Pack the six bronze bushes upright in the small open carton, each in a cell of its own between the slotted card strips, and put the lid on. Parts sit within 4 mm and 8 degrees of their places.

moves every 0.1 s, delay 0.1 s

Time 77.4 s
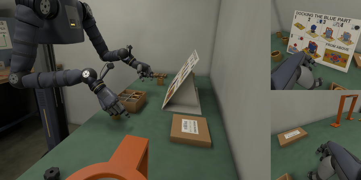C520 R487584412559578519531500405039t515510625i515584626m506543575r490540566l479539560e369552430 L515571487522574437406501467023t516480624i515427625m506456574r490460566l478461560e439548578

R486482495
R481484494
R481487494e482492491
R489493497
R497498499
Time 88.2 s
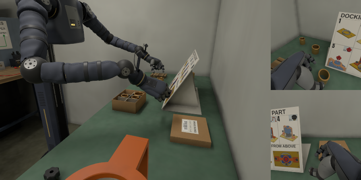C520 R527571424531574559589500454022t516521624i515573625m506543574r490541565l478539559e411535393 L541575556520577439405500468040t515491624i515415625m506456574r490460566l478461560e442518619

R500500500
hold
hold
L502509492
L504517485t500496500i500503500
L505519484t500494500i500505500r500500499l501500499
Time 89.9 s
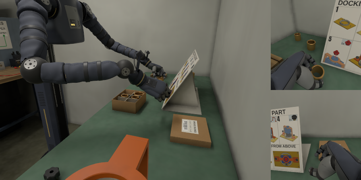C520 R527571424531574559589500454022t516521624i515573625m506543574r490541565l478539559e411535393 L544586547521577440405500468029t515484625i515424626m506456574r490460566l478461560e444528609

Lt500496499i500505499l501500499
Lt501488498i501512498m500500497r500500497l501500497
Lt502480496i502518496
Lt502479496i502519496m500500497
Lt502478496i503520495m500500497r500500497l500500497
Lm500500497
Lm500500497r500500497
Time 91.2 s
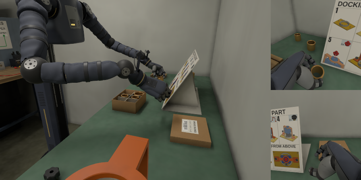C520 R527571424531574559589500454022t516521624i515573625m506543574r490541565l478539559e411535393 L544581547520577440405500468026t515482624i514426625m506456564r490459557l479459552e445525611

L493453487
L487460475m500499499r500499499l500499499
L482474462
L478487454499501500500e503515484
L477492452r499499499e503518480
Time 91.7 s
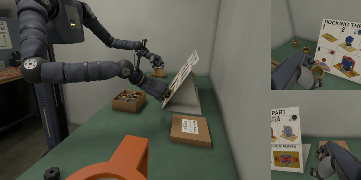C520 R527571424531574559589500454022t516521624i515573625m506543574r490541565l478539559e411535393 L536564531520577439405500468027t515482624i514426625m506455563r490458556l478458551e445527610

L477494451e503521475
L476496451500501500500e503522471
L476496452e503521469
L476497452e503520467
L476497451e502519464
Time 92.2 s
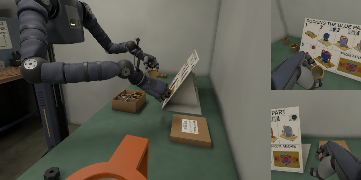C520 R527571424531574559589500454022t516521624i515573625m506543574r490541565l478539559e411535393 L523562504520577439405500469027t515482624i514426625m506455563r490457556l478458551e447538594

L476498451500501500500e501518462
L476500452e500516461
L476501452e499515459
L476501452e498513458
L477502452500501500500e497510458
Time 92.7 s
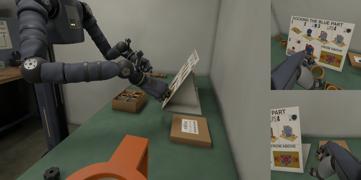C520 R527571424531574559589500454022t516521624i515573625m506543574r490541565l478539559e411535393 L510562477520577439405500470027t515482624i514426625m506455563r490457556l478458551e446547571

L477502452e495507458
L476503452e494505458
L476504452e493504458
L476504452e492501458
L479506459500501500500e495498466
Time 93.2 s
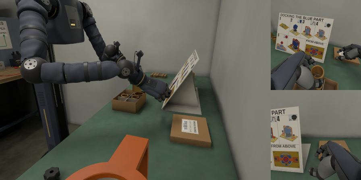C520 R527571424531574559589500454022t516521624i515573625m506543574r490541565l478539559e411535393 L497565450519577439405500470027t515482624i514426625m506455563r490457556l478458551e443550547

L485511470e503496479
L492510483e506496490
L497505495e504497497
L499500500
hold
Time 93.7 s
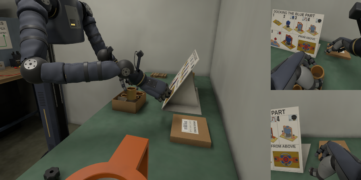C520 R527571423531574559589500454022t516521624i515573625m506543574r490541565l478539559e411535393 L493569441519577439404500471027t515482624i514426625m506455563r490457556l478458551e444548541

hold
hold
hold
L500501500t501479496
L500504500e505498501
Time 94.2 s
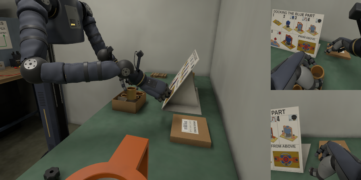C520 R527571424531574559589500454022t516521624i515573625m506543574r490541565l478539559e411535393 L493569441519577439404500471027t514482624i514426625m506455563r490457556l478458551e444548541

L500505500e507497502
L500505500e505498502
L500505500e504499502
L500504501e503499502
L499504501e503499502
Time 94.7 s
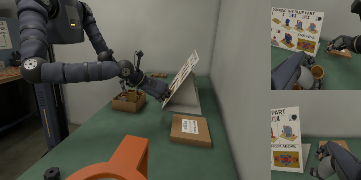C520 R527571424531574559589500454022t516521624i515573625m506543574r490541565l478539559e411535393 L493572441519577439404500471027t513482624i514426625m506455563r490457556l478458551e447547542

L499505500e503499501
L500505500e503499501
L500504501e503498501
L500504501e503498501
L499504500e503499501
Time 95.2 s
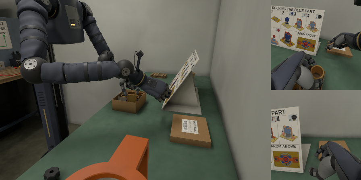C520 R527571423531574559589500454022t516521624i515573625m506543574r490541565l478539559e411535393 L493575441519577439404500471027t513482624i514426625m506455563r490457556l478458551e448546543

L499505500e503499501
L500505501e503499501
L500504501e501499501
L500504501
L499505500
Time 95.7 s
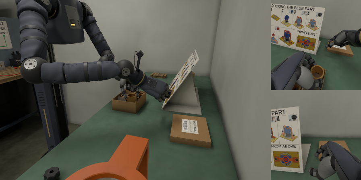C520 R527571423531574559589500454022t516521624i515573625m506543574r490541565l478539559e411535393 L493578441519577439404500471027t513482624i514426625m506455563r490457556l478458551e449546543

L499505500
L500504500
L500504501
L500504501
hold
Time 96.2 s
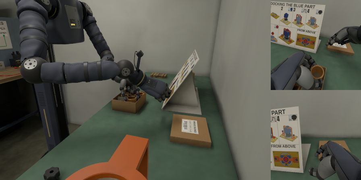C520 R527571424531574559589500454022t516521624i515573625m506543574r490541565l478539559e411535393 L493581441519577439404500471027t513482624i514426625m506455563r490457556l478458551e448546543

hold
L499499500t503481496i503518496
Lt501491499i501508499
Lt500501500i500499500
Lt500502500i499498500
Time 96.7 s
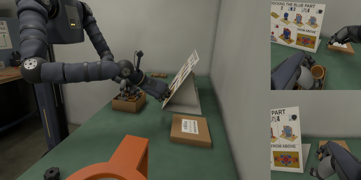C520 R527571424531574559589500454022t516521624i515573625m506543574r490541565l478539559e411535393 L493582441519577439404500471028t513483624i515425625m506455563r490457556l478458551e448546543

Lt501502500
L500500500t501502500
hold
hold
L500484500e506497500
L502467502500499500500t500506500i500496500m500500501r500500501e510495501
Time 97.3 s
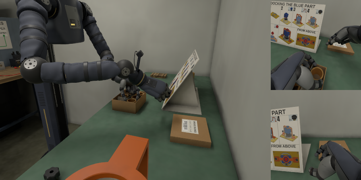C520 R527571424531574559589500454022t516521624i515573625m506543574r490541565l478539559e411535393 L493579441519577439404500471030t513485624i514424625m506455563r490457556l478458551e449546543

L510465513500498500500t501512500i501488500m500501505r500503503l500501501
L519472527500496500500t502510500m500502507r500502506l501502505
L526482536500495500500m500502508r500501504l500502504
L529492541500494500500m500500506r500500507l501502506e509496530
L530497542499494500500m500499504e509495532
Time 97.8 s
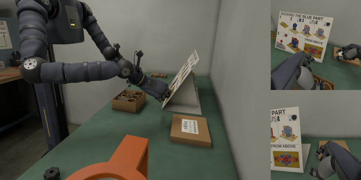C520 R527571424531574559589500454022t516521624i515573625m506543574r490541565l478539559e411535393 L502566454522577440406500465045t515495624i515412625m506457571r490460561l478460555e453544550

L531497542499493500500m500499503l501501504e507495531
L531496542500493499500r500500502e505495529
L530496542500494499500e504494528
L530497542500494500500e504493528
L530498542500494500500e504492526
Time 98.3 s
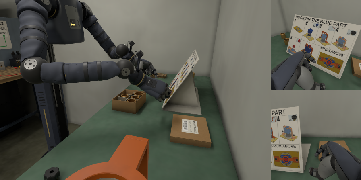C520 R527571424531574559589500454022t516521624i515573625m506543574r490541565l478539559e411535393 L521564479531576443412500453046t515496624i515412625m506456574r490460566l479461559e457541570

L531498542500493500500e503491525
L531499542500493500500e502491524
L530499542499494500500e502491523
L530500542500494500500e501490521
L530500542500493499500e501490519
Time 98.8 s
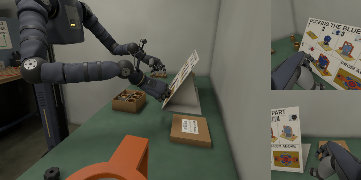C520 R527571424531574559589500454022t516521624i515573625m506543574r490541565l478539559e411535393 L537563501537576446418500443046t515496624i515412625m506456574r490460566l479461559e458537581

L530501542500493499500e502490517
L530501542500493500500e502491516
L531501542500494500500e502491513
L530503542500494500500e502491511
L530503542500493500500e504491509
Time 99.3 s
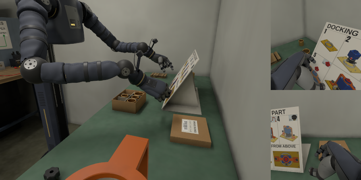C520 R527571424531574559589500454022t516521624i515573625m506543574r490541565l478539559e411535393 L555564527544576451426500433046t515496624i515412625m506456574r490460566l479461559e460530591

L531503542500493499500e505491507
L531503541500494499500e505491505
L530503542500493500500e506492503
L530503542499493500500e508492501
L529505541500494500500e509492498
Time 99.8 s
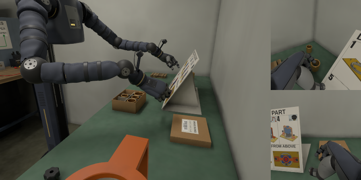C520 R527571424531574559589500454022t516521624i515573625m506543574r490541565l478539559e411535393 L573566550550575457435500424046t515496624i515412625m506456574r490460566l479461559e463525594

L528508539500494499500e510493494
L518517525500496499500
L508523511500498500500
L502517503
hold
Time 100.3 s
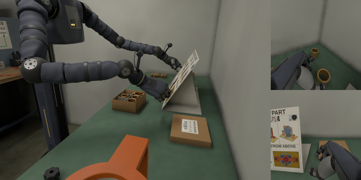C520 R527571424531574559589500454022t516521624i515573625m506543574r490541565l478539559e411535393 L582574562553575459440500420046t515496624i515412625m506456574r490460566l479461559e466525589

hold
hold
L506509495
L512518490t500496500i500503500
L513519489t500494500i500506500m500500499
L510516492t500497500i500503500m500501500
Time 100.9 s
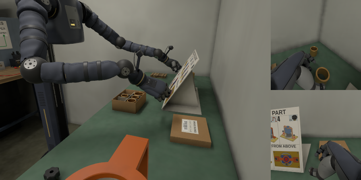C520 R527571424531574559589500454022t516521624i515573625m506543574r490541565l478539559e411535393 L585580560553575459440500420044t515494624i515413625m506456574r490460566l479461559e470525581

L508514494t500493500i500507500m500500499r500500499
L506512495t500501500i500499500m500500501r501500500
L504507497t500501500i500498500r500500501
Lr500500501
hold
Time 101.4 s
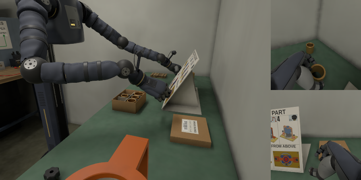C520 R527571424531574559589500454022t516521624i515573625m506543574r490541565l478539559e411535393 L588586557553575460440500420040t515491624i515416625m506457575r490460566l479461559e474524573

L499500500t500496500i500505500
Lt500495500
Lt500495500i500505500
Lt500496500i500501500
Lt500501500
